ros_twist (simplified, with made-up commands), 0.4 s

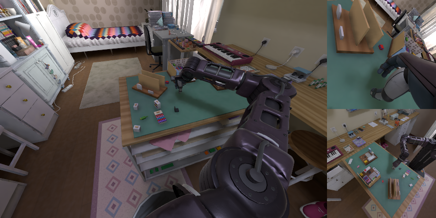R 466 -440 93, 0 -1 -100, 89 -46 0, 33, tips 13 18 104, 19 63 105, 5 64 105, -8 34 55, -18 33 50. Base. Head -38 46. Camera 113 -53 468, 55 -43 -72, -62 -79 0

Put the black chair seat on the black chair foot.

twist: {linear: {x: -0.128, y: 0.132, z: -0.028}, angular: {x: 0.00, y: -0.01, z: -0.12}}
gripper: {position: 0.040}
thumb: {thumb_x: 0.000, thumb_y: 0.000, thumb_z: 0.000}
index: {index_x: 0.000, index_y: 0.000, index_z: 0.000}
middle: {middle_x: 0.000, middle_y: 0.000, middle_z: 0.000}
ring: {ring_x: 0.000, ring_y: 0.000, ring_z: 0.000}
little: {little_x: 0.000, little_y: 0.000, little_z: 0.000}
cmd_vel: {linear: {x: 0.000, y: 0.000}, angular: {z: 0.000}}
head: {pan: 0.00, tilt: 0.00}
